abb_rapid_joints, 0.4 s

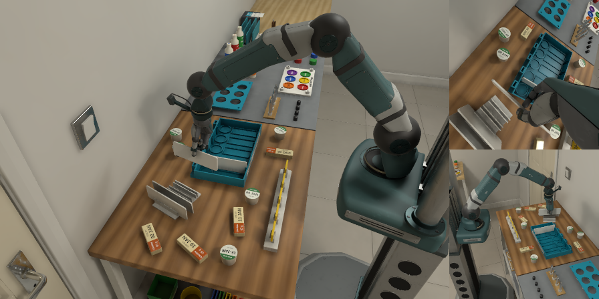R joints -17 35 89 56 107, 593 193 145, 0 60 -80, 0 -80 -60, 0, tips 17 47 121, 18 60 108, 6 44 74. Torso joints 667. Base. Camera 107 856 866, 37 -66 -65, -87 -49 -1
MoveAbsJ [-17.1,35.1,88.6,56.2,106.8], vmax, fine, tool0;
g_MoveTo 0.0;
Set_thumb [17.1,46.7,120.9];
Set_index [18.3,59.6,108.2];
Set_middle [6.4,43.7,74.1];
Set_torso [666.5];
Set_base [0.0,0.0,0.0];

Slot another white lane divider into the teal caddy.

MoveAbsJ [-6.6,30.0,97.4,52.6,88.1], vmax, fine, tool0;
Set_thumb [18.0,50.5,119.2];
Set_index [18.4,58.6,108.1];
Set_middle [6.3,43.7,74.2];
Set_base [-0.1,0.0,0.0];
